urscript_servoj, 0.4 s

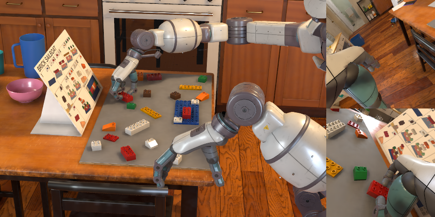R joints 107 49 -71 79 90 -57 -21, 899 -281 20, 1 0 -100, 70 71 1, 13, tips 24 34 132, 26 81 135, 9 54 88. L joints 44 71 25 110 72 -90 11, 621 594 229, 0 0 -100, -100 0 0, 119, tips 21 13 152, 30 -130 154, 6 -130 154. Torso joints 283. Base. Camera 632 1672 969, 5 -89 -45, -100 -6 1
servoj([1.8732, 0.8579, -1.2386, 1.3783, 1.5674, -0.9906, -0.3710]) # right
rq_move(227) # right
set_thumb([0.024, 0.034, 0.132]) # right
set_index([0.026, 0.081, 0.135]) # right
set_middle([0.009, 0.054, 0.088]) # right
servoj([0.7622, 1.2361, 0.4344, 1.9240, 1.2634, -1.5779, 0.1986]) # left
rq_move(0) # left
set_thumb([0.021, 0.013, 0.152]) # left
set_index([0.030, -0.130, 0.154]) # left
set_middle([0.006, -0.130, 0.154]) # left
set_torso([0.283])
set_base([0.000, 0.000, 0.0000])

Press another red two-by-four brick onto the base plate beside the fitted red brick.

servoj([1.9217, 0.9547, -1.2636, 1.5970, 1.4457, -1.0009, -0.0576]) # right
rq_move(255) # right
set_thumb([0.025, 0.045, 0.129]) # right
set_index([0.028, 0.070, 0.130]) # right
set_middle([0.009, 0.054, 0.083]) # right
servoj([0.7620, 1.2359, 0.4351, 1.9249, 1.2632, -1.5785, 0.1989]) # left
